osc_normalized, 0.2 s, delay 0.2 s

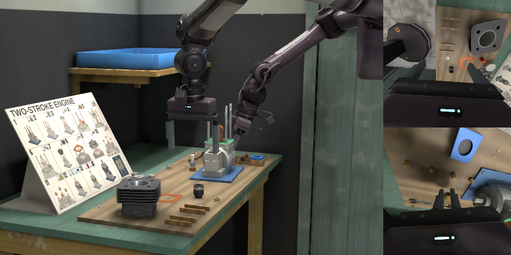R 569 -337 58, 34 13 -93, -36 93 0, 15. L 503 214 183, 0 -10 -99, 100 -2 0, 106. Base. Camera 28 1515 475, 34 -92 -17, -94 -35 0

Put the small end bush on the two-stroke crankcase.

[-0.002, 0.104, 0.136, 0.002, -0.007, 0.420, 0.83, 0.003, 0.001, -0.002, 0.000, 0.000, 0.000, -0.93, 0.000, 0.000, 0.000]
